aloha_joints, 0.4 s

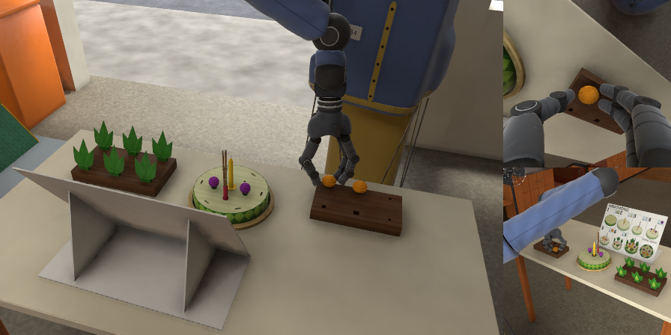R joints 115 17 -113 126 -57 -4 62, 604 90 866, 20 20 -96, -71 71 0, 42, tips 0 -33 176, 15 31 178, -15 32 178. Torso joints 565. Base. Camera 1451 359 1542, -69 -41 -60, -52 85 2
[2.002, 0.296, -1.965, 2.194, -0.990, -0.068, 1.078, 0.28, 0.000, -0.033, 0.176, 0.015, 0.031, 0.178, -0.015, 0.032, 0.178, 0.565, 0.000, 0.000, 0.000]

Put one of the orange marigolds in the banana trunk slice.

[2.002, 0.296, -1.965, 2.194, -0.990, -0.068, 1.078, 0.21, 0.000, -0.028, 0.176, 0.015, 0.026, 0.178, -0.015, 0.027, 0.178, 0.565, 0.000, 0.000, 0.000]
